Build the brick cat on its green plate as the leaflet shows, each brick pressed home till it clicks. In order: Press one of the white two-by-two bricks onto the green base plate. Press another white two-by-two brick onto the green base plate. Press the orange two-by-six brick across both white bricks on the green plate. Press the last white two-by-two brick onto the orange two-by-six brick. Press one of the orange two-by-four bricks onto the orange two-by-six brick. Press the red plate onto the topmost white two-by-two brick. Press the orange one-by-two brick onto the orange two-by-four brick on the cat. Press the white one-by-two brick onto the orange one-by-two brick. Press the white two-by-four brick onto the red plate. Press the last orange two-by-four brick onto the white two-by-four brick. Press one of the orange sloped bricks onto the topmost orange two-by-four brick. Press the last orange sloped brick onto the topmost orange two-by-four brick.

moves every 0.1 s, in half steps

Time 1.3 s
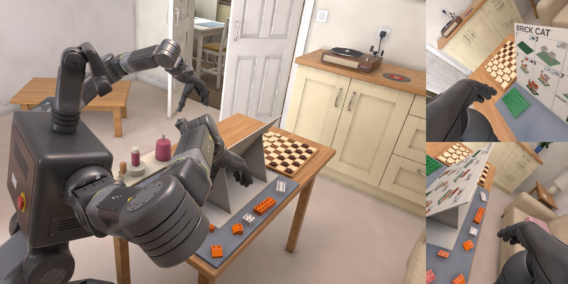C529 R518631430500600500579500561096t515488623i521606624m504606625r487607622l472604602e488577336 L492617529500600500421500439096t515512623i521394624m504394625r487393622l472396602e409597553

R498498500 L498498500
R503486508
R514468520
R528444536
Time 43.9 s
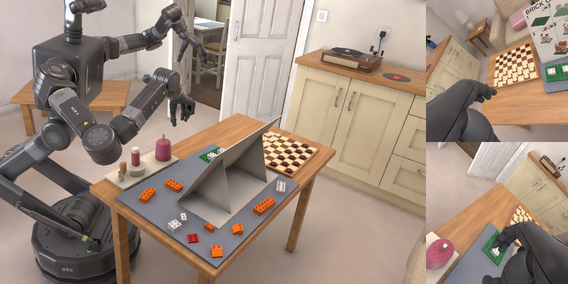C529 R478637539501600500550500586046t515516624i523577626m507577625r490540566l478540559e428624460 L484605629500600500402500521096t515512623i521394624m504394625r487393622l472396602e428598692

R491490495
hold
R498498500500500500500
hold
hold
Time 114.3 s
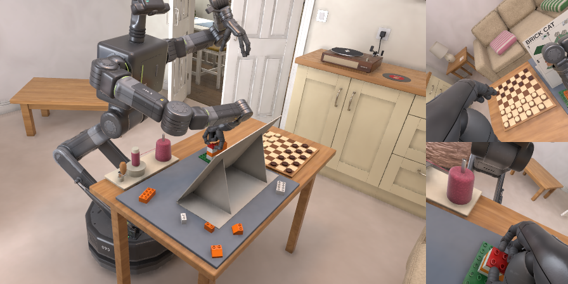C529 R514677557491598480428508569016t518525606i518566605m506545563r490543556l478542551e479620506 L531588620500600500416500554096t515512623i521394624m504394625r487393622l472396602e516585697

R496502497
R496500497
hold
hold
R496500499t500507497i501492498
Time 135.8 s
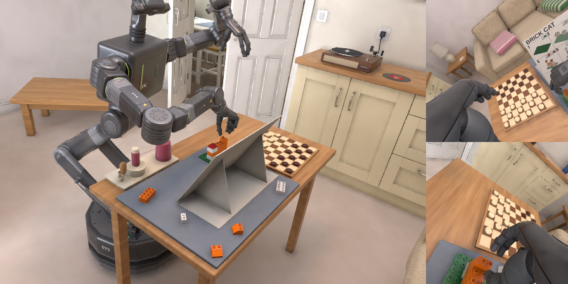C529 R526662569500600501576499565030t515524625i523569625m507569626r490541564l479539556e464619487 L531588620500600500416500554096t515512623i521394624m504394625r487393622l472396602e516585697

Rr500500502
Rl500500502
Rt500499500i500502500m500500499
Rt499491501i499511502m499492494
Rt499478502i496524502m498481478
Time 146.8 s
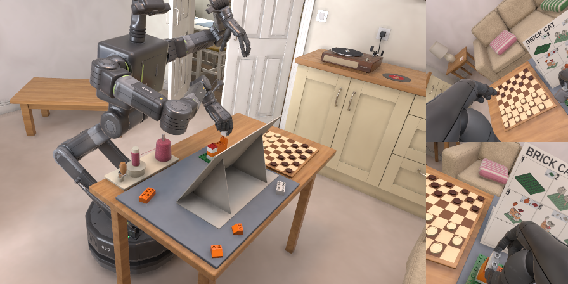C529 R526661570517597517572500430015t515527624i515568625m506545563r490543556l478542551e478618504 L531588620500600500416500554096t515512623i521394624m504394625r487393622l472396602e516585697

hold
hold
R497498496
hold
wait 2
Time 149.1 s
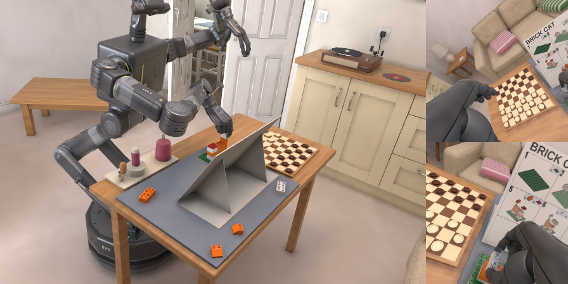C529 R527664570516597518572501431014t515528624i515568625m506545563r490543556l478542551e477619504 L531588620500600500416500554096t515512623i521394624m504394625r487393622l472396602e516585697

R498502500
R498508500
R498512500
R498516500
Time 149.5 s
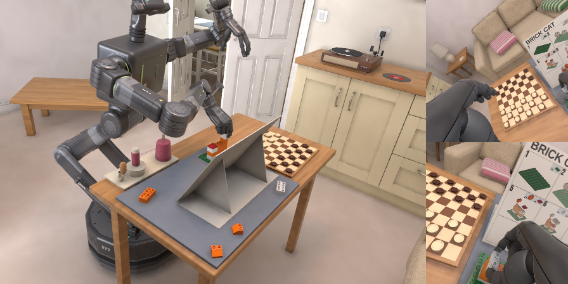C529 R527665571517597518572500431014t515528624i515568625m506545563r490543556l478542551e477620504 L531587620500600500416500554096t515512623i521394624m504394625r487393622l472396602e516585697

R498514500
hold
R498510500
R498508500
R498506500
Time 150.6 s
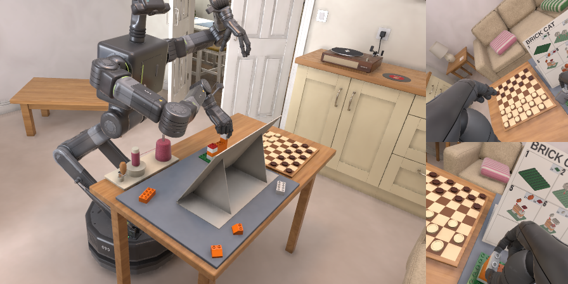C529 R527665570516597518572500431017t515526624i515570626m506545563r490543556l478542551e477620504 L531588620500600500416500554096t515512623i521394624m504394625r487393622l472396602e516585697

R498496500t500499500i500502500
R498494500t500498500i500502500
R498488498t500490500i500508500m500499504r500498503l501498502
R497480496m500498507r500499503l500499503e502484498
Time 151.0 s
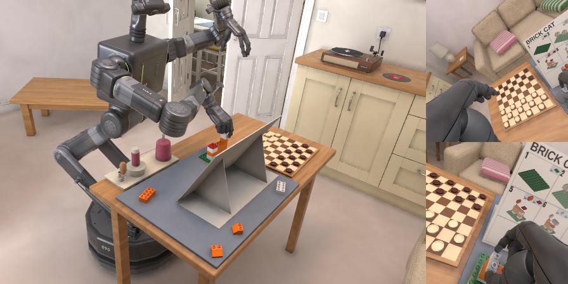C529 R527664571516597518572501431021t514523624i514573626m506544563r490543557l478541552e477620504 L531588620500600500416500554096t515512623i521394624m504394625r487393622l472396602e516585697

R494464485t501493500i501504500m500499509r500498506l500499503e500474488
R488448468498500502500l500499502
R478438439m500501504l501498503
R469436415497502504500m500500502r500500502l501498503
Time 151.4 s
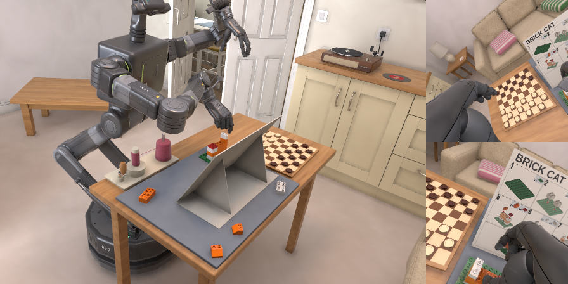C529 R524654563516597517572500431030t515516624i515577626m506544573r490541563l478539556e475614499 L531588620500600500416500554096t515512623i521394624m504394625r487393622l472396602e516585697

R463440398496502503500m500500502r500500502e442460420
R461444396496502503500r500500502l501500502e434460421
R461450394496502503500r500500502e426462422
R460452392495502505500
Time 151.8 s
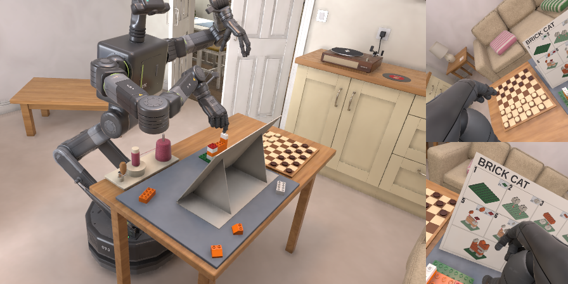C529 R517644542514598514571500430030t515516624i515577626m506543574r490541565l479538558e463607483 L531588620500600500416500554096t515512623i521394624m504394625r487393622l472396602e516585697

R462454392495502505500r500499501l500501501
R462454392496502503500
R460456392496502503500
R460458392495502505500e397474452
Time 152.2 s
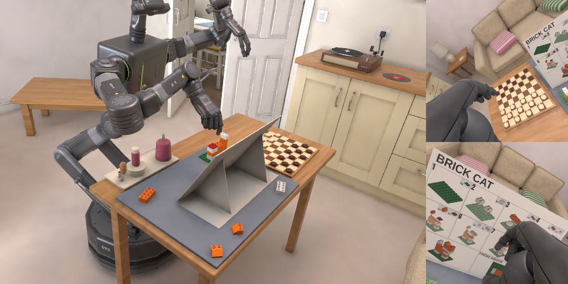C529 R509635521511599511570500429030t515516624i515577626m506543574r490540566l479539559e444602470 L531588620500600500416500554096t515512623i521394624m504394625r487393622l472396602e516586697

R462458392495502505500e396474460
R462460390495502505500e399478471
R462462392493502507500e406484478
R460464390491504509500
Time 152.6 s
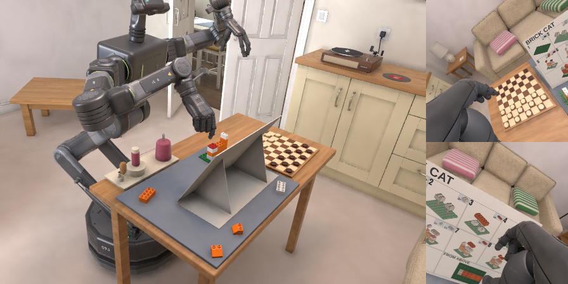C529 R502628499507600507570500428030t515516624i515577626m506543574r490540566l479539559e424598464 L531587620500600500416500554096t515512623i521394624m504394625r487393622l472396602e516585697

R464464390489506511500
R465464395488506513500
R471468413491504511500
R480476441
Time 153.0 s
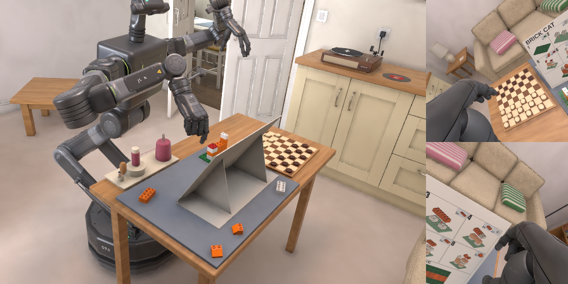C529 R496622480500600501567501426030t515516624i515577626m506543574r490540566l479539559e413596463 L531587620500600500416500554096t515512623i521394624m504394625r487393622l472396602e516585697

R488486466
hold
hold
hold
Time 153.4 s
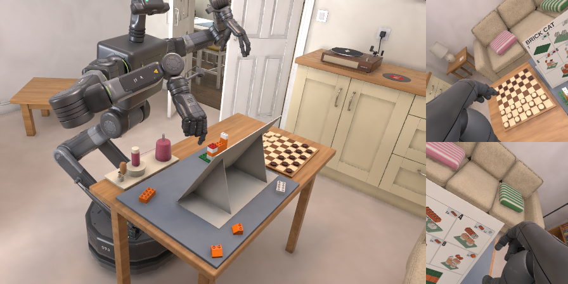C529 R495621477500600500567501426030t515516624i515577626m506543574r490540566l479539559e410596462 L531587620500600500416500554096t515512623i521394624m504394625r487393622l472396602e516585697

hold
hold
R499500504
hold
hold
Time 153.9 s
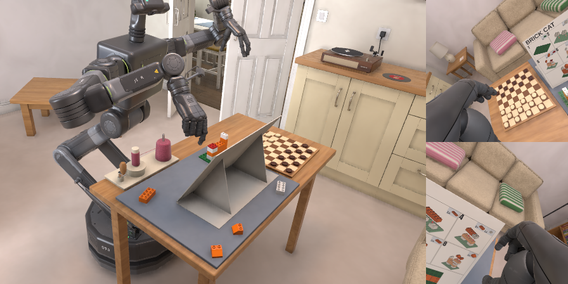C529 R495621477500600500567501426030t515516624i515577626m506543574r490540566l479539559e410596462 L531587620500600500416500554096t515512623i521394624m504394625r487393622l472396602e516585697

R500498502
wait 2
B500500499
B502501493
B505503483
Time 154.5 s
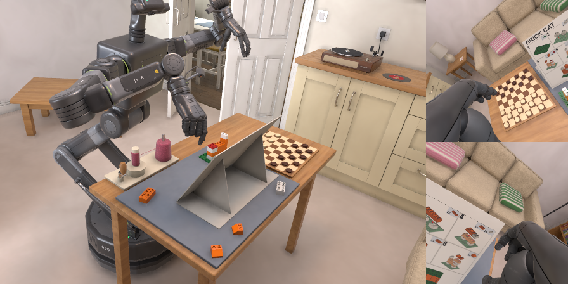C529 R494621477500600500567501425030t515516624i515577626m506543574r490540566l479539559e410596463 L531587619500600500416500554096t515512623i521394624m504394625r487393622l472396602e517585696

B510506469
B514508457
B518510445
B520511437
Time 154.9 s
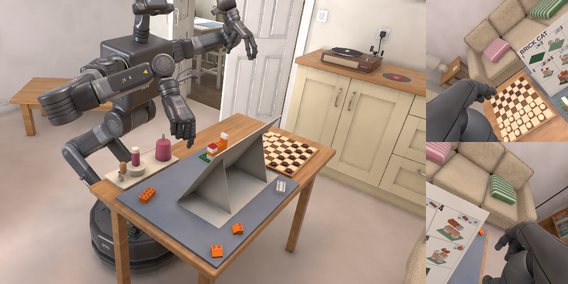C529 R486621470500600500558500418030t515516624i515577626m506543574r490540566l479539559e400596465 L538587607500600500423500564096t515512623i521394624m504394625r487393622l472396602e533585685

B522513429
B524513425
B525513422
B526514420
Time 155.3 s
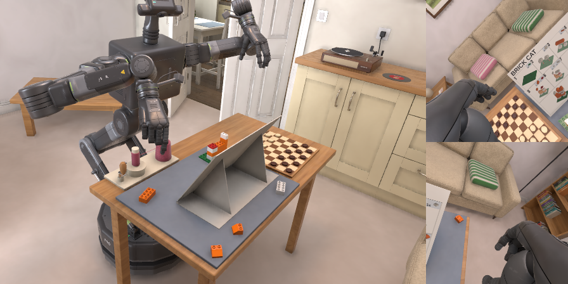C529 R468621460500600500539500408030t515516624i515577626m506543574r490540566l479539559e383596473 L548587583500600500438500579096t515512623i521394624m504394625r487393622l472396602e560585660

B525514420
B524513423
B523512429
B520511439
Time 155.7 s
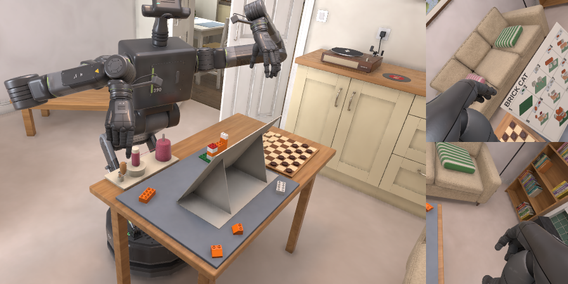C529 R447621453500600501517501402030t515516624i515577626m506543574r490540566l479539559e367596485 L553588555500600500457500590096t515512623i521394624m504394625r487393622l472396602e581585628

B516509449
B512507459
B509505471
B505503485
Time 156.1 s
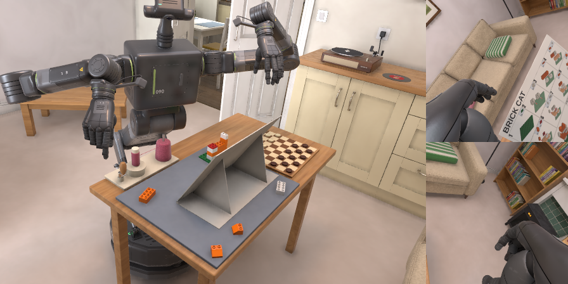C529 R435621451500600501505501400030t515516624i515577626m506543574r490540566l479539559e359596493 L552588539500600500469500595096t515512623i521394624m504394625r487393622l472396602e589585608

hold
hold
hold
hold
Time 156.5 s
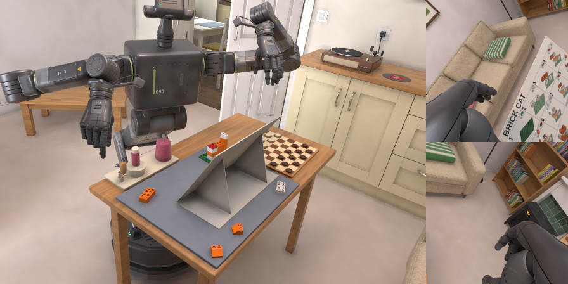C529 R434621451500600500504500400030t515516624i515577626m506543574r490540566l479539559e359596494 L552587539500600500470500595096t515512623i521394624m504394625r487393622l472396602e590585607

hold
hold
L500498502r500502500
Li501500500m501500500r500520501l501508504
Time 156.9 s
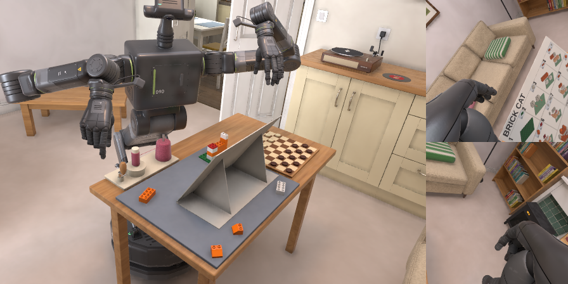C529 R434621451500600501504501400030t515516624i515577626m506543574r490540566l479539559e359596494 L552588538500600500470500595096t515512623i521394624m504394625r487394622l472396602e590585607

Li502500500r501552487l503537506
Lm502500500r502563457l507561486
Li502500500r502543447l506555457
Lr502515460l505528453
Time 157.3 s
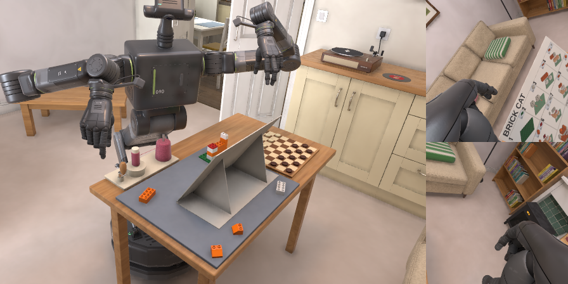C529 R434621451500600501504501400030t515516624i515577626m506543574r490540566l479539559e359596494 L552587538500600500470500595096t515512623i523394624m506394625r489459584l478457590e590585607

Lr501502486l501504471
Lr500500498l500499491
L500500500500502500500t500498501i500506501m500503500r500500497l500499497
L507508495500510498500t500492501i500511501m500508500l500500498
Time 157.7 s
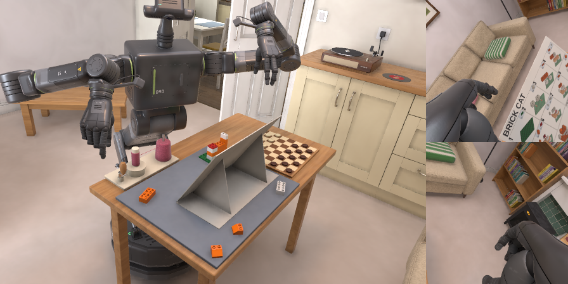C529 R434621451500600501504501400030t515516624i515577626m506543574r490540566l479539559e359596494 L552587538500600500470500595096t515512623i524396625m506394625r490460569l479461561e590585607

L514518488500518498500t500489501i500514501m500512500
L521530481501530496500t500488501i500512500m500512500
L525536475501538496500t500488500i500511500m500512500
L530540472499542496500t500488500i500511500m500512500
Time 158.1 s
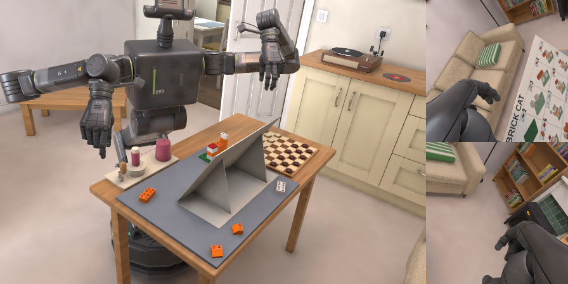C529 R434621451500600501504501400030t515516624i515577626m506543574r490540566l479539559e359596494 L556593534502600500488500599072t515498625i524413626m506409625r490460567l479461559e591590609

L530538472499540496500t500488500i500510500m500512500
L528538471499540494500t500489500i500504500m500510500
L530542472499542494500t500496500i500504500m500505500
L532550470499542496500t500497500i500502500m500503500
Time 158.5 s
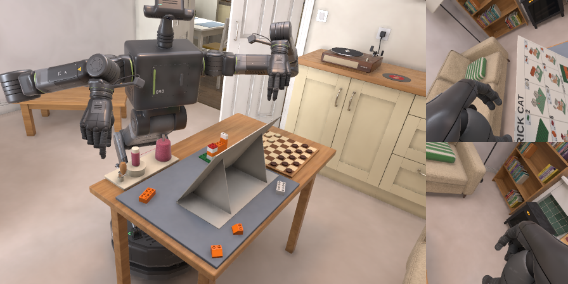C529 R434621451500600501504501400030t515516624i515577626m506543574r490540566l479539559e359596494 L561600529505600499512500599050t515486625i524421626m506421625r490460567l479461559e591596611

L539560467499542496500t499500500
L543572463499542496500t500495499i500503499m500504499r500500498l500500499
L546582460497542494500t500499500i500501500m500501500r500500499l501500500
L543586463497542496500t500499500i500499500l500500501e499528492
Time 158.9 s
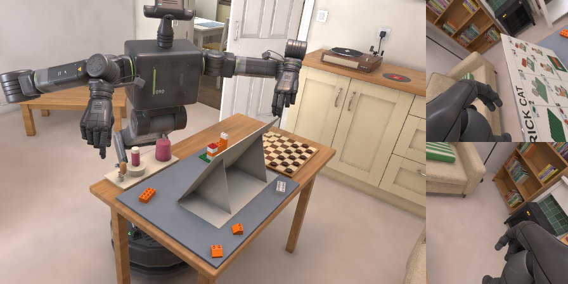C529 R434621451500600501504501400030t515516624i515577626m506543574r490540566l479539559e359596494 L569613522507600497539500592044t515483624i524424625m506424625r490460566l479461559e591602611

L539584467497542496500r500500501l500500501
L532578474497540496500i500499500
L525576477497542496500
L520572483495542495500
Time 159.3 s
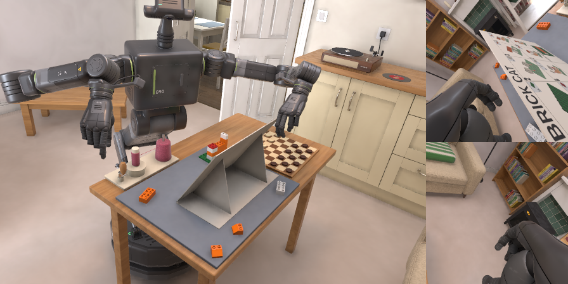C529 R434621451500600501504501400030t515516624i515577626m506543574r490540566l479539559e359596494 L577631515508599492566500575045t515484624i524423625m506423625r490460566l479461560e591608607

L518570484495542495500
L516566488495542495500
L511564489497542496500
L509560493497542496500
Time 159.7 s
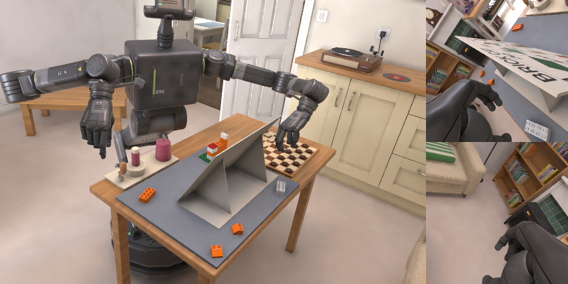C529 R434621451500600501504501400030t515516624i515577626m506543574r490540566l479539559e359596494 L580645512508599487585500553045t515484624i524423625m506423625r490460566l479461560e590614602

L507560495496542497500
L507556495494542497500
L504556497494542497500
L504552499494542497500e490514466
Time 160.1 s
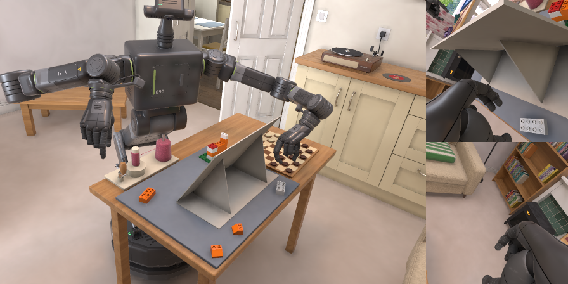C529 R434621451500600501504501400030t515516624i515577626m506543574r490540566l479539559e359596494 L582657510505598482596500527045t515484624i524423625m506423625r490460566l479461560e588618596

L504552499496540499500e489512464
L504550499496540499500
L502552500496542499500
L502552500494542499500
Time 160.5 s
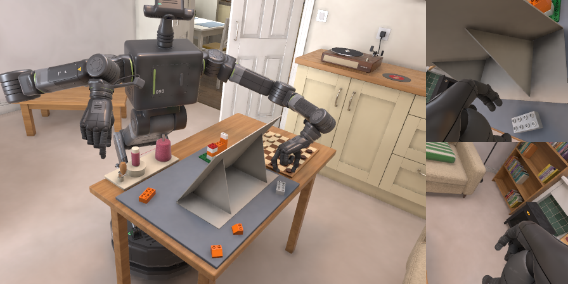C529 R434621451500600501504501400030t515516624i515577626m506543574r490540566l479539559e359596494 L582666510500598479600501503045t515484624i524423625m506423625r490460566l479461560e585621589

L502548500494540499500
L502538502496534499500
L500526502498524500500
L500512502498512500500
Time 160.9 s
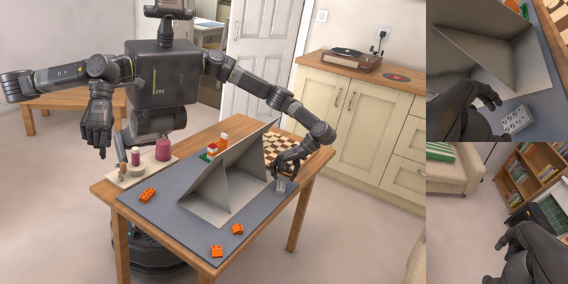C529 R434621451500600501504501400030t515516624i515577626m506543574r490540566l479539559e359596494 L582676510494597477597500477045t515484624i524423625m506423625r490460566l479461560e582624582

hold
hold
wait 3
L502498500
hold
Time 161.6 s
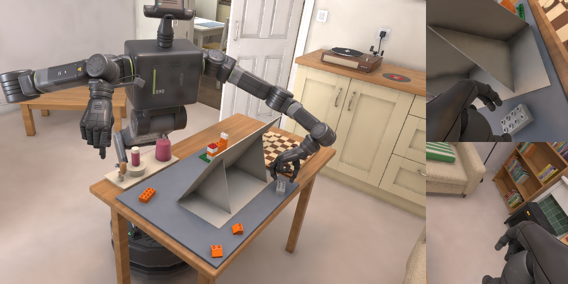C529 R434621451500600501504501400030t515516624i515577626m506543574r490540566l479539559e359596494 L582676509494597476597500475045t515484624i524423625m506423625r490460566l479461560e582624582

hold
hold
L496506503500502498500
L491514505
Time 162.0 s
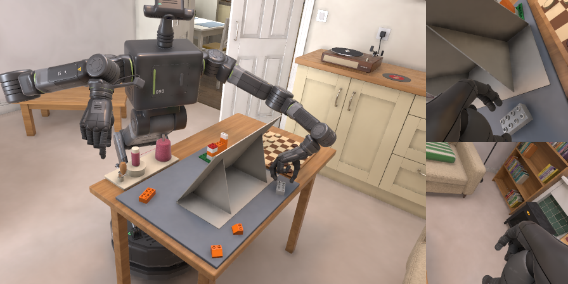C529 R434621451500600501504501400030t515516624i515577626m506543574r490540566l479539559e359596494 L582677510494597476597500474045t515484624i524423625m506423625r490460566l479461560e582624582

L491524505
L497530504
L500536502
L500536502
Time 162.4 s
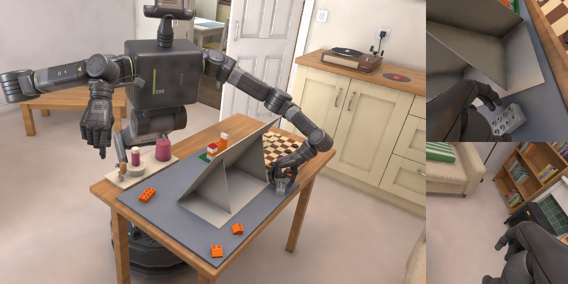C529 R434621451500600501504501400030t515516624i515577626m506543574r490540566l479539559e359596494 L582683510494597477597500474045t515484624i524423625m506423625r490460566l479461560e581627582

L500524500
L500510502
hold
hold
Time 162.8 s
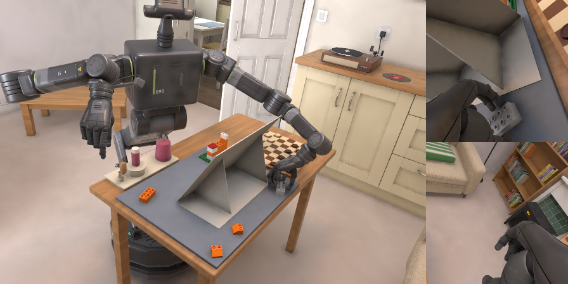C529 R434621451500600501504501400030t515516624i515577626m506543574r490540566l479539559e359596494 L582686510494597477597500474045t515484624i524423625m506423625r490460566l479461560e580628581

hold
Lt500495500i500505500m500505500
hold
Lt500495500i500505500m500505500
Lt500496500i500505500m500505500
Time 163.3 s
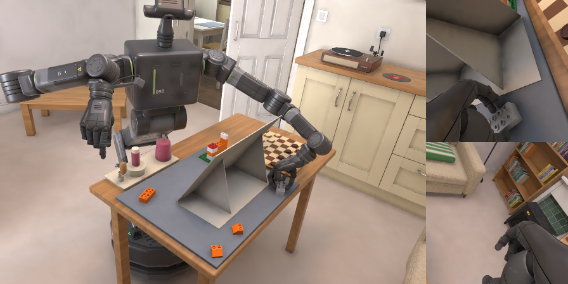C529 R434621451500600501504501400030t515516624i515577626m506543574r490540566l479539559e359596494 L582686510494597477597500474035t515479624i524428625m506428625r490460566l479461560e580628581

Lt500496500i500505500m500505500
Lt500496500i500505500m500505500
Lt500496500i500505500m500505500
Lt500501500i500503500m501500500
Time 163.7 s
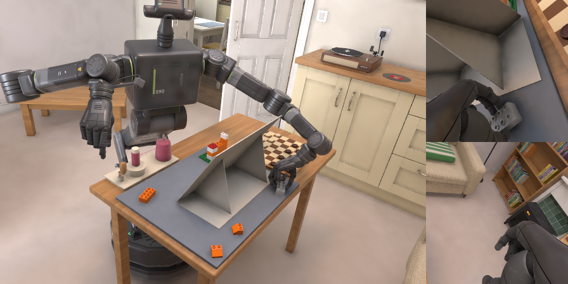C529 R434621451500600501504501400030t515516624i515577626m506543574r490540566l479539559e359596494 L582686510494597477597500474029t515477625i524433626m506433626r490460566l479461560e580628581

Lt500495499m500502499r500500499l500500499
Lt501490498i499503499m500503498r500500497l500500498
Lt501486497i499504499m500505498l501500497
Li499505498m500505498r500500497
